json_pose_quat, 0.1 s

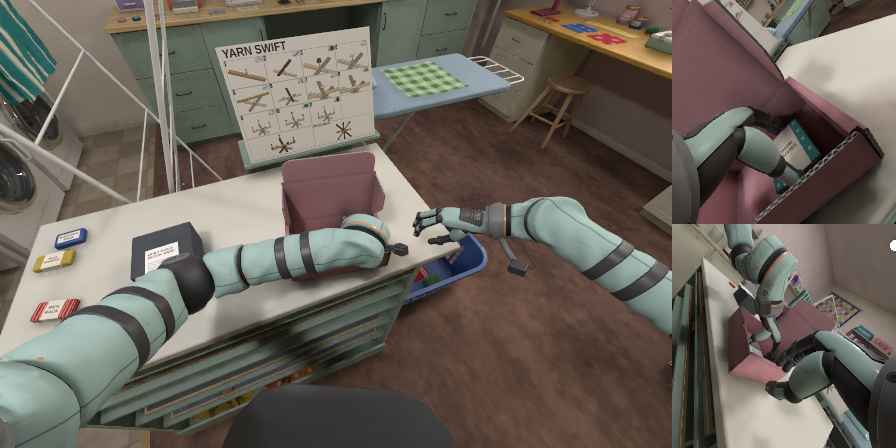R 451 -160 99, 15 45 -88, 28 84 47, 24, tips 13 21 104, 18 57 105, 4 58 105. L 475 -11 22, 7 1 -100, -97 -23 -7, 81, tips 13 9 104, 18 -89 104, 3 -86 106. Base. Camera 113 3 551, 62 4 -78, 6 -100 -1
{"right": {"position": [0.451, -0.160, 0.099], "rotation": [0.039, 0.153, 0.958, 0.240], "gripper": 0.024, "thumb": [0.013, 0.021, 0.104], "index": [0.018, 0.057, 0.105], "middle": [0.004, 0.058, 0.105]}, "left": {"position": [0.475, -0.011, 0.022], "rotation": [0.026, -0.784, 0.619, -0.023], "gripper": 0.081, "thumb": [0.013, 0.009, 0.104], "index": [0.018, -0.089, 0.104], "middle": [0.003, -0.086, 0.106]}, "base": [0.000, 0.000, 0.000]}

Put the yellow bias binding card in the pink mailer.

{"right": {"index": [0.018, 0.058, 0.105]}, "left": {"position": [0.474, -0.011, 0.046], "index": [0.018, -0.090, 0.104]}}
